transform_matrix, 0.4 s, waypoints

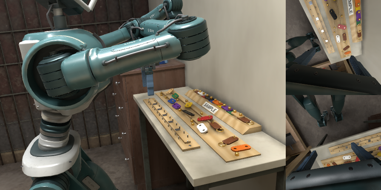R 287 23 1040, 0 0 -100, 0 100 0, 110. L 447 150 1111, 7 -13 -99, 89 -44 12, 110. Base. Camera 171 -843 1283, 11 95 -29, 99 -14 -9
right matrix: -1.000 -0.001 0.000 0.287 -0.001 1.000 -0.001 0.023 0.000 -0.001 -1.000 1.040; gripper: 0.110
left matrix: 0.450 0.890 0.073 0.447 0.889 -0.439 -0.132 0.150 -0.085 0.124 -0.989 1.111; gripper: 0.110
base: 0.000 0.000 0.000

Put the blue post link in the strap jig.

right matrix: -1.000 -0.001 -0.001 0.287 -0.001 1.000 0.000 0.023 0.001 0.000 -1.000 1.040
left matrix: 0.450 0.890 0.073 0.447 0.889 -0.439 -0.131 0.150 -0.084 0.124 -0.989 1.111
base: 0.030 0.066 0.034
